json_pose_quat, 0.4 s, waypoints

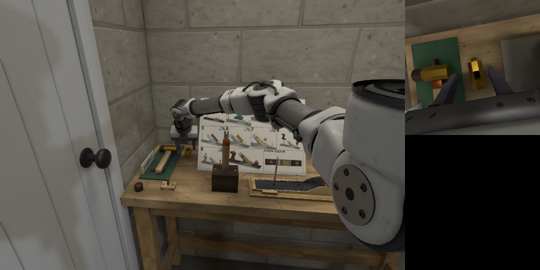R 976 -164 863, 34 -25 -91, -61 -79 -1, 60. Base. Camera 208 273 1294, 76 -52 -39, -57 -82 -1
{"arm": {"position": [0.976, -0.164, 0.863], "rotation": [0.065, 0.924, -0.315, 0.205], "gripper": 0.060}, "base": [0.000, 0.000, 0.000]}

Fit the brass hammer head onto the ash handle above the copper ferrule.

{"arm": {"position": [0.975, -0.165, 0.847]}}
